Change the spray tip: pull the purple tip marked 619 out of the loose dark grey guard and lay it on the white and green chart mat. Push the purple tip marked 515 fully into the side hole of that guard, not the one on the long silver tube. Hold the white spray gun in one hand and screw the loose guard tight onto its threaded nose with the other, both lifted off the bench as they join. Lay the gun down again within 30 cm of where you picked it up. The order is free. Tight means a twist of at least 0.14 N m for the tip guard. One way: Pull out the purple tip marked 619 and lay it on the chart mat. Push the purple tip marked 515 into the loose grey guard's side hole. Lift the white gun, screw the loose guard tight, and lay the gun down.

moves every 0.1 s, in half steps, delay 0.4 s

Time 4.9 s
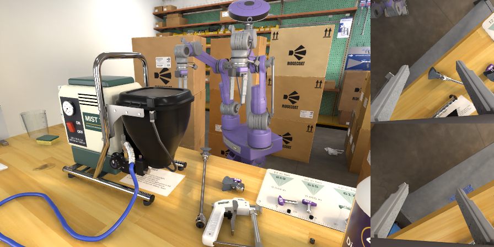C518 R497558553500600500532500405080e563520626 L557550479500600500532500405080e607515563

hold
R500492500e500492500 L500492500
R497474499e499474503 L497476499e498478501
R495458498e500454504 L495460498e497460503
R495454498500500500500e502442508 L495456498500500500500e498452505
R497462499e504440514 L497462499e498452510
R503476501e507448515 L503474501e499460512
R505494502e505472511 L505490502
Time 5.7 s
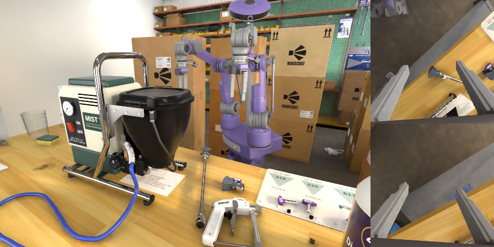C518 R497553553500600500532500405080e563518626 L557546479500600500532500405080e607513563

R505504502 L505502502
hold
hold
hold
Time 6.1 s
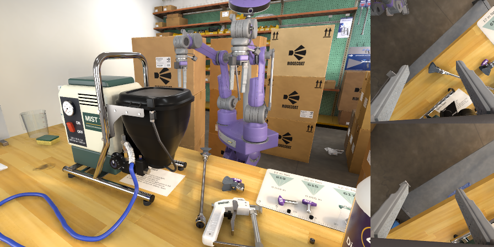C518 R496546553500600500532500405080e563506628 L557538478499600500532500405080e606503564

R499506483496498495466 L491510485500496500474
R506512466490496493500 L489526466500488500500
R520518442481496491500 L490542445500482500500
R530526422472494487500 L490552430500476500500
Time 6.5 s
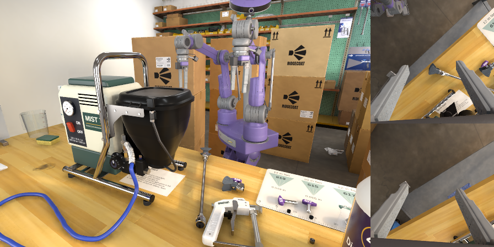C518 R497546553500600500532500405080e564505629 L558539479500600500532500405080e607503565

R531532406468492484500 L485560419500472500500
R533534395463490482500 L479566413500472500500
R535534389460490481500 L479568413500470500500
R537534390459490484500 L482566414500470500500
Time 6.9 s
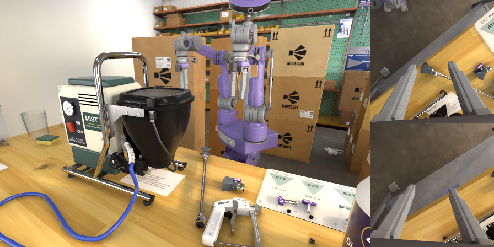C518 R500550544506599489534488407050e563505628 L556546470500600500541500409054e604502561

R538534392459490484500 L484566413500470500500
R536532391459492484500 L483566411500470500500
R536532391458492484500 L479566413497470499500
R536532391458492486500 L480568414497472499500
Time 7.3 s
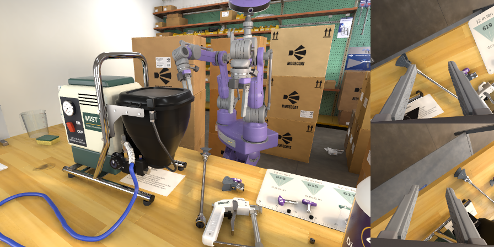C518 R507557521520591464537459417046e561507625 L551560451500600501561501421054e597504546

R535530394458492486500 L483568415500472500500
R535530394458494486500 L484566417500472500500
R536530393458494486500 L486568427498476501500
R535528394457494487500 L489568443498480501500
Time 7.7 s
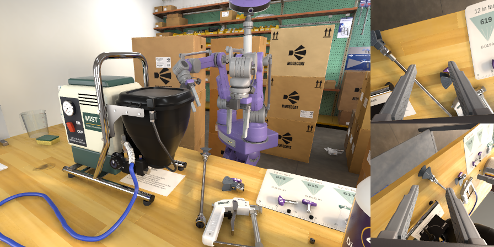C518 R515565497533573440536431437046e558509619 L547575432500600500577500436054e590510529

R534528396457496489500 L493556466500488500500
R533528399459498488500 L495542485500496500500
R532528402459498488500 L498524496
R528526408460498490500
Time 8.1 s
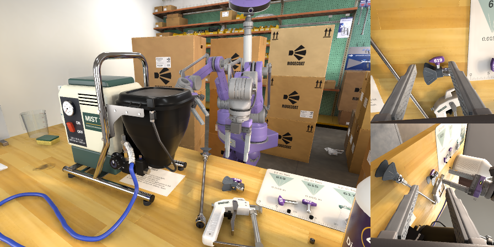C518 R523572473543547423530412463046e552515608 L544591415500600500588500453054e584521512

R524520427468498493500
R518514448478500495500 L500498500
R513510465487500495500
R506506480492500497500
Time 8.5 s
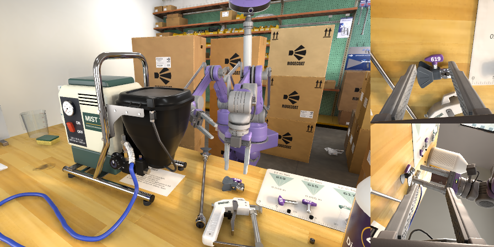C518 R530578451547517414523403493046e547529591 L543599412500600500590500456054e583525507

R502502490495500498500
hold
hold
hold
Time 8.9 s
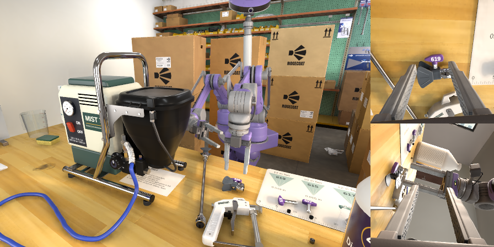C518 R534581440548502412519402508046e545541581 L543598412500600500590500456054e583525507

L501516502
L503532503
L503540501
L503542501
L500536500
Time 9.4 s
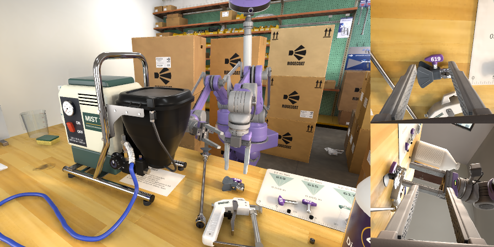C518 R534581439548500412518402510046e545543580 L543598412500600500590500456054e583525507

L500524500
L500512500
hold
hold
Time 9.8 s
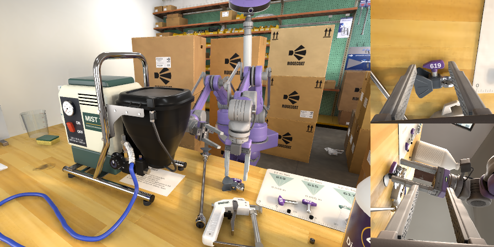C518 R534581439548500412518402510046e545543580 L544606412500600500590500456054e582526507

L500500500500498500460
L500500500500498500460
L500500500500500500460
L500500500498502501460
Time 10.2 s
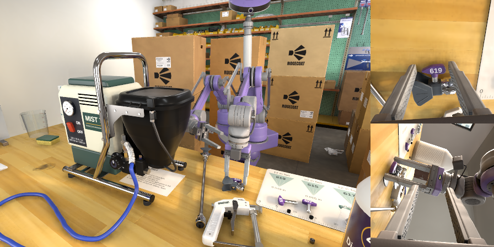C518 R534581439548500412518402510046e545543580 L544610412500600500590500456054e582527506

L500500500498500501490
L500500500500500500490
L500500500500500500490
hold
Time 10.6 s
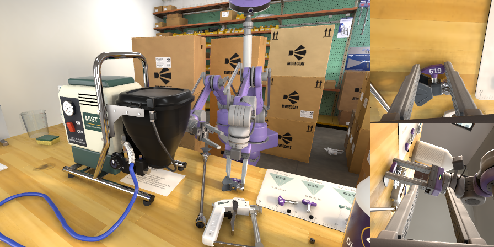C518 R534581439548500412518402510046e545543580 L544610412500600500590500456041e582527506

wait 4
L500472500
L502444504500504500500
L506424517497518503500
L511416537493534510500
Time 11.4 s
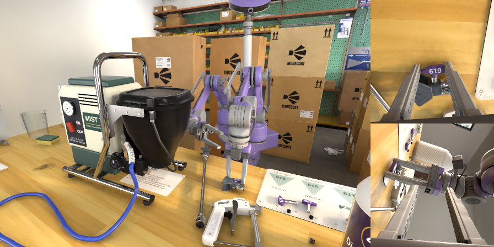C518 R534581439548500412518402510046e545543580 L544610412500600500590500456041e582526506

L518424558488556517500
L524440571482570519500
L522458562481562516500
L514474544485544509500
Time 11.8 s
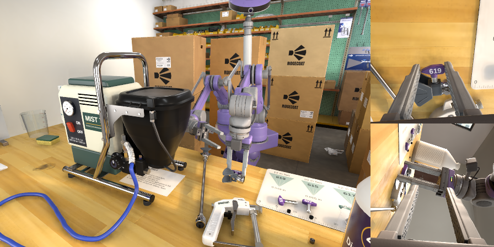C518 R534581439548500412518402510046e545543580 L544600413499600499587501451041e584523510

L507488521494524505500
hold
hold
hold
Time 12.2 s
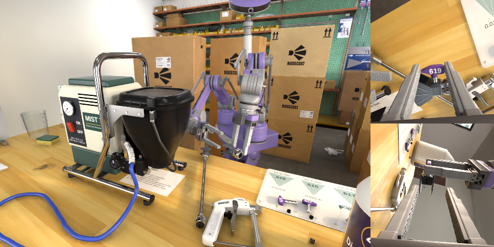C518 R534581439548500412518402510046e545543580 L549586427484598491557502418041e593509529

hold
R512498483502500504500
R525496464503500505500 L498500501
R530498455
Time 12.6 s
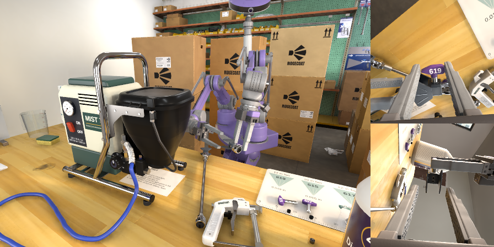C518 R534581439548500412518402510046e545543580 L550584429481598490548500412041e594508533

R525500458
R522500461
R518500467
R511500482
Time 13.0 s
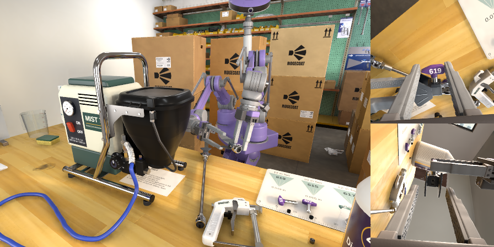C518 R537581435548502413520402509046e547544578 L550584430481598490548500412041e594508533

hold
hold
R500500500498500501460
R500500500498500501460
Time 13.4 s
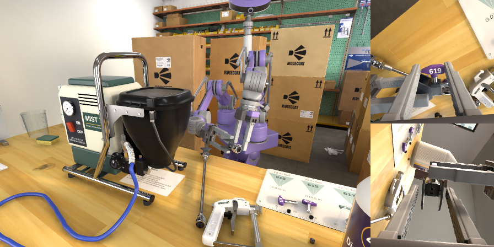C518 R541581427548502412520402509046e549550573 L550584430481598490548500412041e594508533

R500500500500500500460
R500500500500500500460
hold
hold
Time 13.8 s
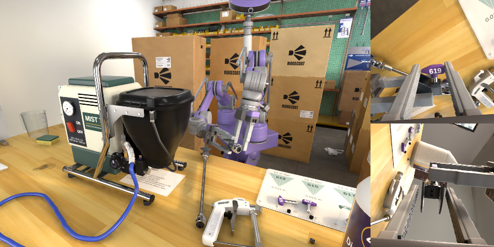C518 R542581426548502412520403509046e549551573 L550584430481598490548500412041e594508533

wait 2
L511502506
L520504510
L525506517
L531508519
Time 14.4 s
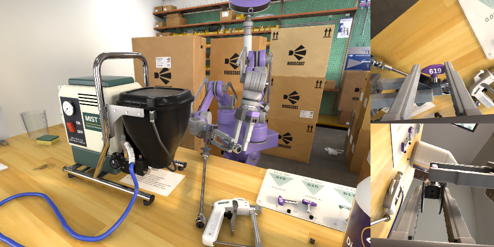C518 R542581426548502412521403510030e549551573 L550584430481598490548500412041e594508533

L537510523
L539510522
L522504514
hold
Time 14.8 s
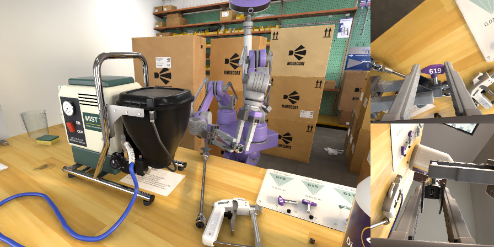C518 R544581427550502414521403510030e549551573 L552585431480597489548500413041e595507535

hold
hold
R497482512495500509500 L509506491498506496500
R496466524490500520500 L522510481499514494500
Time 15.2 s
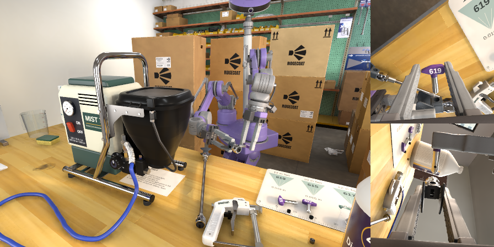C518 R542581426548502412521403510030e549551573 L559587435481598490548500412041e597506539

R504468529479500541500 L532512470500522491500
R513476527468498559500 L540516462499528489500
R520484524461498569500 L547522454499534489500
R521488521458498572500 L552524450500538487500
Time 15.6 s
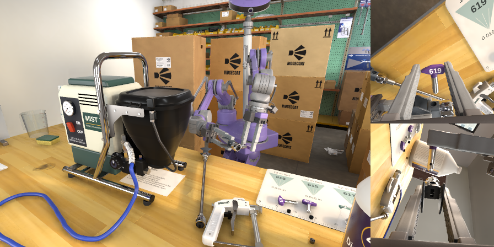C518 R541578428548502412525404512030e549549574 L560588433482598490545499411041e597506539

R524492520457498575500 L555524448500538487500
R525494521455500578500 L553524449500538487500
R527496521454500581500 L554526451503538488500
R529498520455498583500 L552530451504538489500
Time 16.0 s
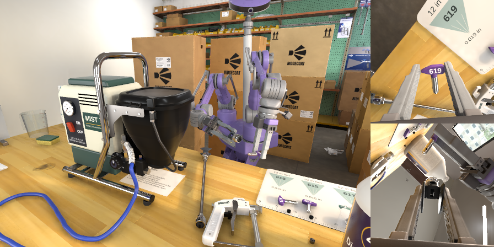C518 R545573434548502412563430533030e550540579 L569592424488599494523496403041e597509530

R529498520453498584500 L545540459502532490500
R529498520453500584500 L532548470501524493500
R527496521453500584500 L517548484500512496500
R526496519455500583500 L505544496
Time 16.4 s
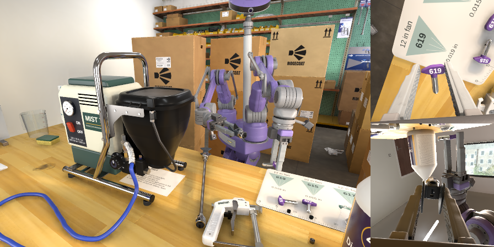C518 R550572438548501412588492547030e553534582 L581597413496600498493498400041e597514517

R524498518458498572500 L500534500
R520498515466498560500 L500522500
R514498511476500544500 L500512500
R510500507484500527500 L498504501500500500513
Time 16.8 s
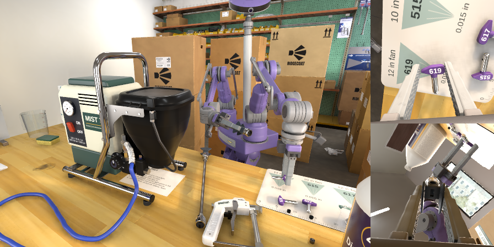C518 R556571442548500412570561538030e556530585 L587608408500600499479499402041e598520508

R503502501492500512500
R499500498
hold
R500500500500500500500
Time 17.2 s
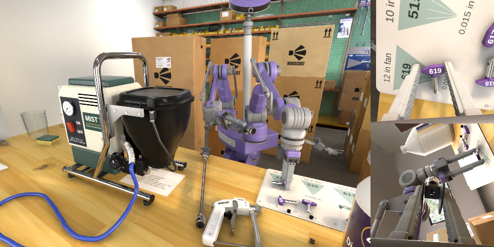C518 R561571445548500412539590521030e558527588 L587611408500600499479499402041e597521507

hold
hold
hold
L500478500
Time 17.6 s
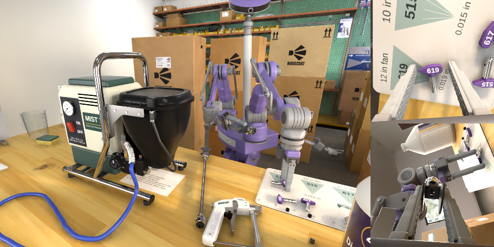C518 R561571446548500412536591519030e558527588 L587611408501600499479499402053e597521507

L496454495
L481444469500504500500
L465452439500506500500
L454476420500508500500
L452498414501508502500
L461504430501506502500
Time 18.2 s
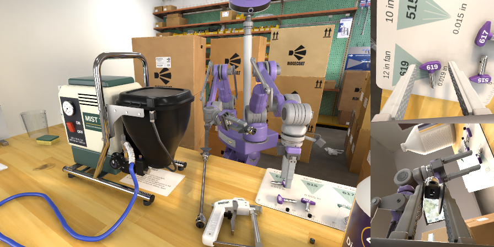C518 R561571445548500412536591519030e558527588 L587606407501600499479499402054e597520508

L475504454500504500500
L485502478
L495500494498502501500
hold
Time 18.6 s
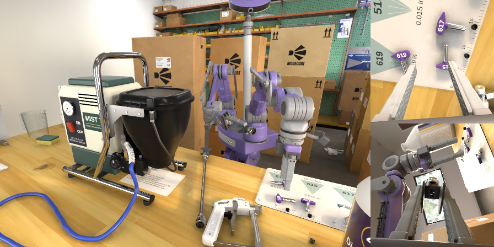C518 R561571445548500412536591519030e558527588 L578600391500600500473500404054e594534494

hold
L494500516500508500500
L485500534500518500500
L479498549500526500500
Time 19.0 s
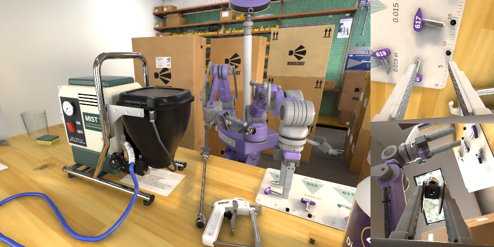C518 R561571445548500412536591519030e558527588 L574601385500600500471500404054e593545487

L480498556500530500500
L482498546500526500500
L486500533500518500500
L494500516500510500500
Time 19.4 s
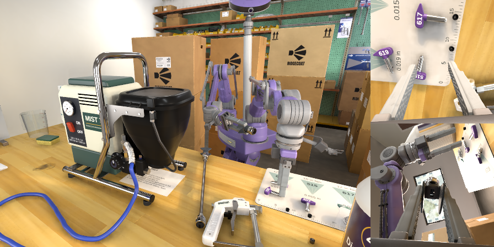C518 R561571445548500412536591519030e558527588 L572601389500600500465500406054e592539491

hold
L500500500
hold
L500502500500502500500
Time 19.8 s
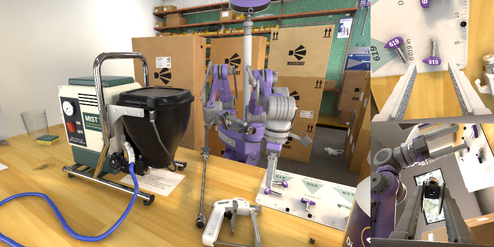C518 R561571445548500412536591519030e558527588 L569600399500600499448500415054e591529500

L502514499500510500500
L501528497500518500500
L501538497501516502500
L502540499500508500500
L502534499
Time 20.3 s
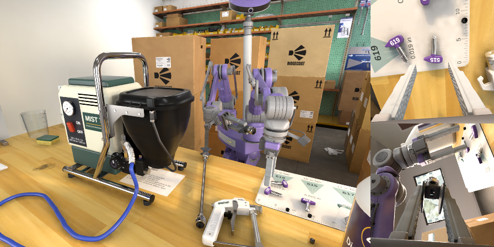C518 R561571445548500412536591519030e558527588 L568600399500600500446500416054e591528501

L500524500
L500512500
hold
L500500500500500500460
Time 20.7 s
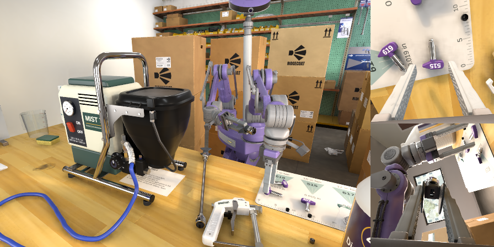C518 R561571445548500412536591519030e558527588 L569608399500600500438499422054e591529500

L500500500500500500460
L500500500500500500460
L500500500500500500460
L500500500500500500490
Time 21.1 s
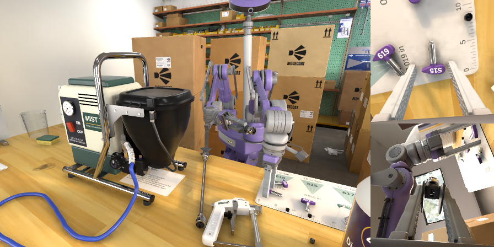C518 R561571445548500412536591519030e558527588 L569611399500600499438500422054e591530499

L500500500500500500490
L500500500501500502490
hold
hold
hold
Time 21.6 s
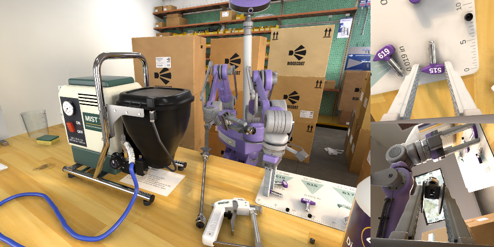C518 R561571445548500412536591519030e558527588 L569611399500600500438500422041e591530499

hold
L500476500
L499448503501498497500
L492428510501484493500
L481418522503464488500
L471426538506444480500
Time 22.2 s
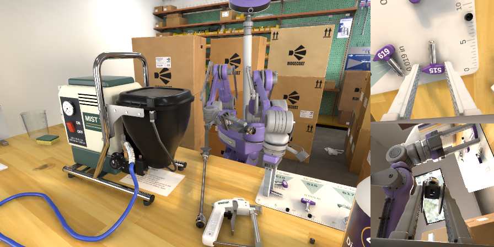C518 R561571445548500412536591519030e558527588 L569611399499600500438499422041e591530499

R501500497 L465442547506428475500
R509500482 L459456550504420470500
R519500465 L459466550500418467500
R528500447 L463470548495422465500
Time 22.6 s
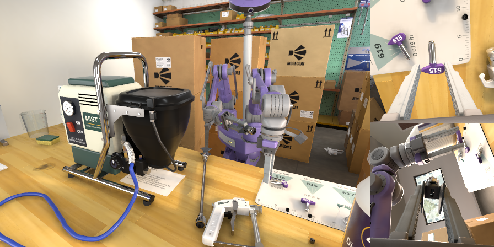C518 R561571445548500412536591519030e558527588 L567596401504600502449504414041e590528501

R534500440 L469472547493430466500
R527500450498502501500 L485474540493448475500
R522500466 L501478530495466485500
R509498482 L507486519498484492500
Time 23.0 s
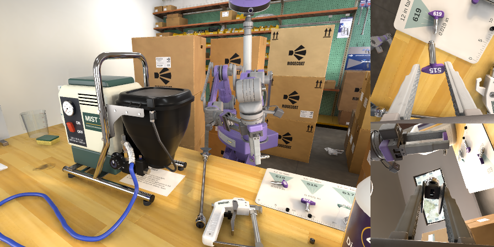C518 R562571443548500412536591519030e558529585 L560587411520597510498511401041e583530502

R504498494
R500500500 L500500500500500500500
hold
hold
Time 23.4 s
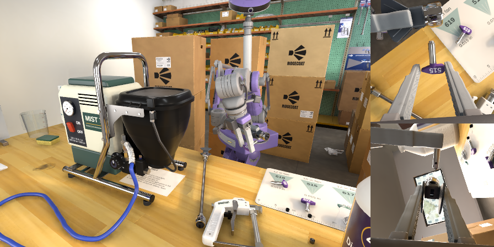C518 R569571431548499412535592518030e561535579 L555580421535592518546500411041e578531503

L503498501498498501500
L506496504496498500500
L512494508
L518490509
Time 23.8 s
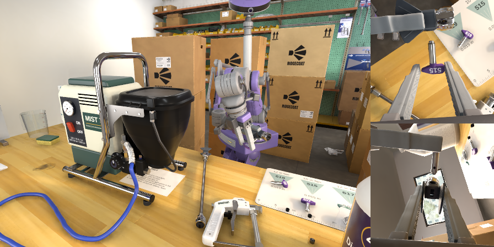C518 R569571430548499412535592518030e561535579 L555579422535592519548500412041e578531503

L518490509
L514494507
L509496505
hold
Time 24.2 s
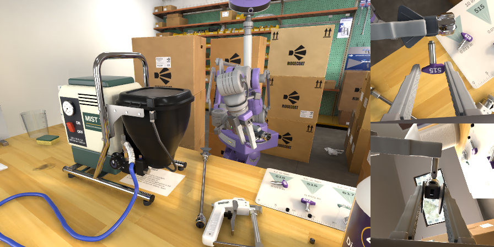C518 R569571430548499412535592518030e561535579 L557578423535592517548498413041e579528505

hold
L498500501
L493502499
L489506496
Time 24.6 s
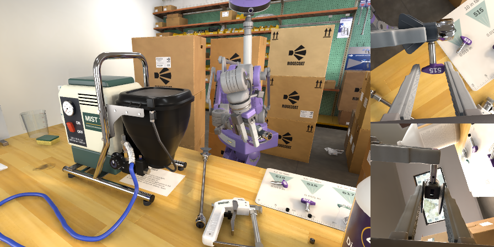C518 R570571430549499413535592519030e561535579 L559577424535592517548498412041e581526508

L489506494
L493504494
hold
L500500500
hold
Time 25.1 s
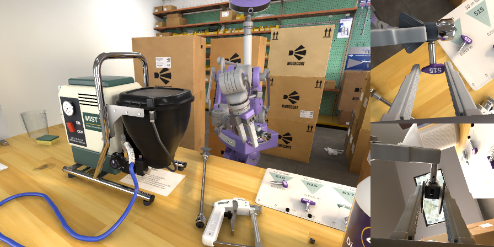C518 R569571430548499412535592518030e561535579 L558578423535592517548498412041e580527506

hold
L501498502
L503498503498500501500
L506498504
L509496505
L510494507
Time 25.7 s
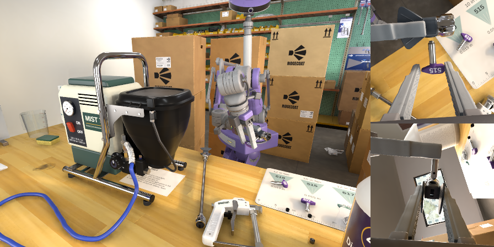C518 R569571430548499412535592518030e561535579 L557579423535592517548498412041e579528505

L510494507
hold
L506496504501498497500
hold
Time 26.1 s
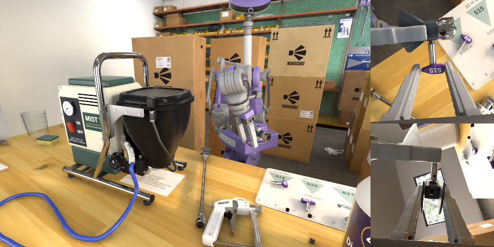C518 R569571430548499412535592518030e561535579 L558578423535592516548497413041e580526507

hold
L498500501
L493502499
L489504496
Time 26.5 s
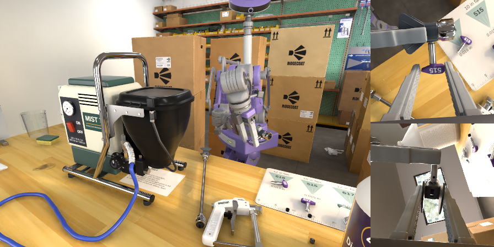C518 R570571431549499413535592519030e561535579 L559578424535592516548497412041e581525508

L489506494
hold
L497500499
hold
hold
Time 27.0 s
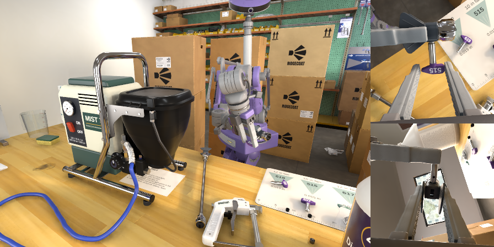C518 R569571430548499412535592518030e561535579 L558578423535592517549497413041e580527507

L503500501
L505498502
L506496504
L508496503
